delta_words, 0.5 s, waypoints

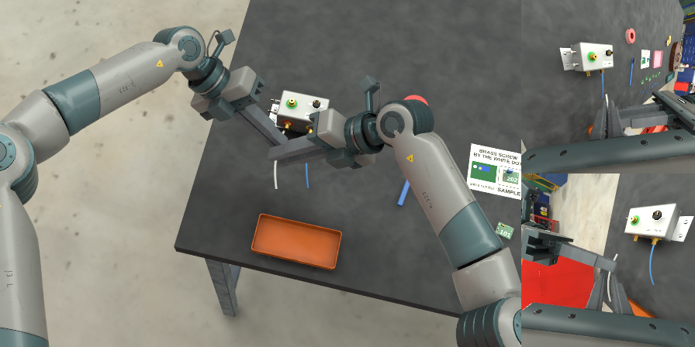R 27 1019 473, -72 68 10, 68 73 -10, 16. L 23 1027 508, 64 71 -29, 72 -68 -10, 3. Camera 1133, -1 92 40, 100 1 0

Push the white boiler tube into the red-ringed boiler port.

R right 23 up 17 near 5 tipaway 0 open 8 L right 1 down 1 tipaway 1 tipleft 1 close 3
